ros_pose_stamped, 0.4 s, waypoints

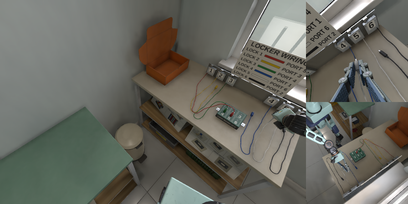R 678 -226 880, 72 -11 -68, -42 -85 -31, 13. Base. Camera -14 171 1538, 55 29 -78, 47 -88 0
pose: {position: {x: 0.6785, y: -0.2264, z: 0.8805}, orientation: {x: -0.878, y: 0.265, z: -0.395, w: 0.055}}
gripper: {position: 0.0126}
base: {forward: 0.0000, left: 0.0000, turn_left: 0.000}

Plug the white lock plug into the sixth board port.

pose: {position: {x: 0.6540, y: -0.1800, z: 0.9146}, orientation: {x: -0.753, y: 0.535, z: -0.307, w: 0.229}}
gripper: {position: 0.0000}
base: {forward: -0.0001, left: -0.0001, turn_left: 0.000}
